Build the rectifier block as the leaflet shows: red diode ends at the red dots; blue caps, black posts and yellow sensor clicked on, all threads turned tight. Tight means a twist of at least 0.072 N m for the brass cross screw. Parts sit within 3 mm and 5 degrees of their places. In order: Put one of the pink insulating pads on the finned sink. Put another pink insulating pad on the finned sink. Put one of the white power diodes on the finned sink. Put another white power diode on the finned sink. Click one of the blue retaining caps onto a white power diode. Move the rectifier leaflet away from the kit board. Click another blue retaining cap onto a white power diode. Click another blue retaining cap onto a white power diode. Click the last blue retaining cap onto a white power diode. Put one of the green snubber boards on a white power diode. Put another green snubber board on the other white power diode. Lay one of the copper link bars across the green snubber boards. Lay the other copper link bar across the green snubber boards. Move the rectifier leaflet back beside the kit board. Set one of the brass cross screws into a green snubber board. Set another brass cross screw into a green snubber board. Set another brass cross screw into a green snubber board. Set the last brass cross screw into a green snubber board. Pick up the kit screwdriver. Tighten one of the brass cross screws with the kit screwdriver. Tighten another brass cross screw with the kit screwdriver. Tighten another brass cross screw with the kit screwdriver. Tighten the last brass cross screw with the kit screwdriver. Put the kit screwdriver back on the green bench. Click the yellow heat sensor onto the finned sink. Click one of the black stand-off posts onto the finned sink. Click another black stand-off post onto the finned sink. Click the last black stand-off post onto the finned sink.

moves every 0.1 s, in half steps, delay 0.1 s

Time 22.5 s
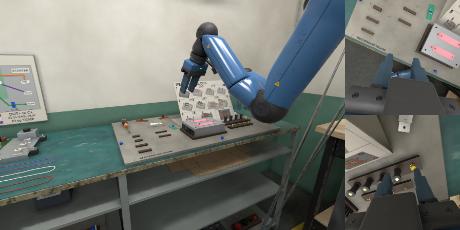C517 R620574533500600500597500525044e640533457 L516529434473590533577500564038e570530370

B502508548
B502506538
B502504527
B501503517
hold
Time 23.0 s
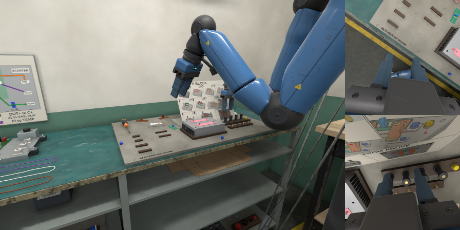C517 R592574525500600500591500541044e624533454 L506529410468590528565500576038e570530356

hold
hold
hold
hold
hold
